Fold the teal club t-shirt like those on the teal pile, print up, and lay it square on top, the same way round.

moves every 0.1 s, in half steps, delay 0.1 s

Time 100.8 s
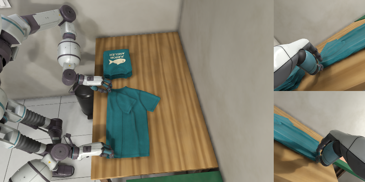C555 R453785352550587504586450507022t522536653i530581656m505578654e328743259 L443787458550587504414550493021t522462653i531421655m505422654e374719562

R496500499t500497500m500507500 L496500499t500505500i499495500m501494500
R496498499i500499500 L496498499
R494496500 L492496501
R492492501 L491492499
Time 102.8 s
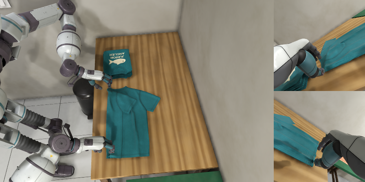C555 R452771353528596502596472507038t522529653i529587654m506587654e345733253 L442776457532595503406532492043t521474653i529410655m506410654e377709565

R537504522500500513500 L546500499498500513500t500504500
R539506523500500513500 L549498501498498513500e529478492
R540508527499500515500 L551498500499498515500
R540512527499500515500 L552498497499500515500
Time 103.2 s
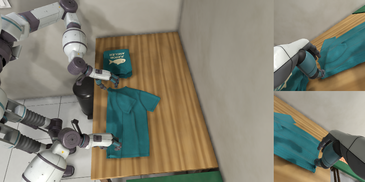C555 R460773358518598501598482508038t522529653i529587654m506587654e359742261 L452776457521598502403521491053t521479653i529405655m506405654e384705563

R540516527499500515500 L552504497497500516500
R539520527500500513500 L551512500497500516500
R536524526500500513500 L548518499498500513500e529490486
R535528524499500511500 L546524499498500513500
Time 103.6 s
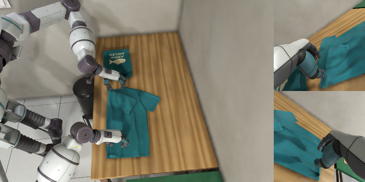C555 R468777364508600501599492508038t522529653i529587654m506587654e369749270 L462778456510600501401510491053t521479653i529405655m506405654e390703560

R532530521499500511500 L542528499499500511500
R527528518499500509500 L535530499499500511500
R522524516500500506500 L529526499499500509500
R515522514500500506500 L523520501498500507500
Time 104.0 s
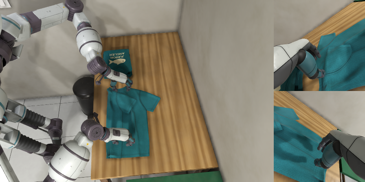C555 R473782367502600500600498508038t522529653i529587654m506587654e375753275 L469783456502600501400502491053t521479653i529405655m506405654e394704557

R509512508 L513512500
hold
hold
hold
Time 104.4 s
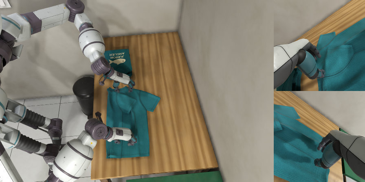C555 R475784368499600500600501508038t522529653i529587654m506587654e377754278 L471786456500600500400500491053t521479653i529405655m506405654e395704556

hold
R500506500 L500506500
R500510500 L499510498
R500516500 L499516496
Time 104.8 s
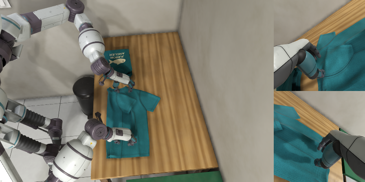C555 R474785368499600500600501508038t522529653i529587654m506587654e377754278 L471786456500600500400500491053t521479653i529405655m506405654e395704556

R502516499 L499516496e505502496
R500520500 L499518496
R500518500 L499514496
R500516500 L499514496
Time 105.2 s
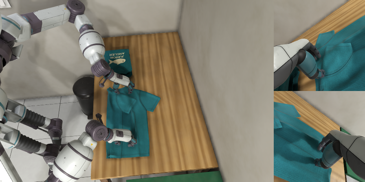C555 R475788368499600500600501508038t522529653i529587654m506587654e376755279 L471790455500600500400500491053t521479653i529405655m506405654e396706555

R500512500 L499512498
hold
hold
hold
